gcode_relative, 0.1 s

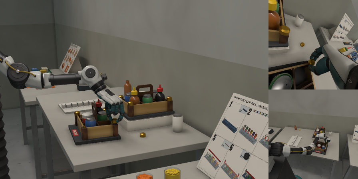R 493 -649 944, -1 -1 -100, 58 -81 1, 19, tips 14 29 124, 24 62 125, 6 63 125, -10 43 56, -22 41 51. Base. Camera -259 -1998 1431, 52 82 -23, 84 -54 -2

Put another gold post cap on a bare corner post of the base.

G91 G1 X-0.2 Y0.0 Z-0.4 A0.0 B0.0 C0.0 S4.4
